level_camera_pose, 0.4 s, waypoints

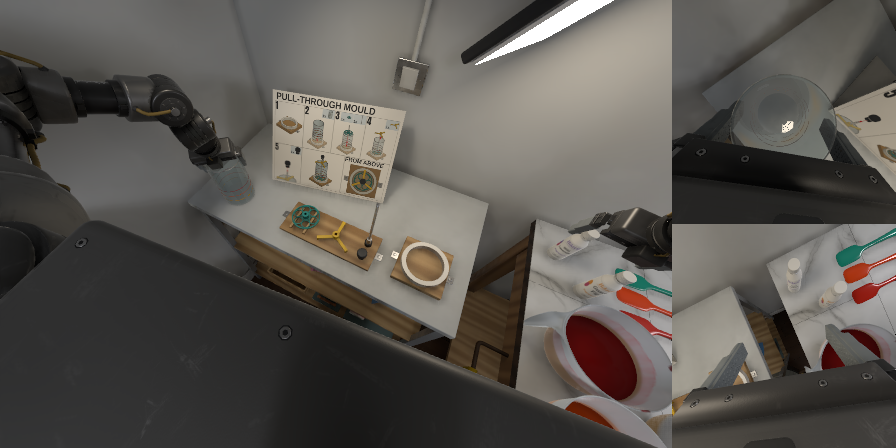R 541 436 212, 27 91 32, 77 0 -63, 110. L -352 566 558, -9 92 38, 97 0 25, 106. Base. Head 21 59. Camera 707, 0 86 51, 100 0 0
R635609303527591532577500437110 L412642389491592538597500525106 B500500500 E500500

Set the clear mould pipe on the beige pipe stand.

L413625388491592538597500524096 E500499
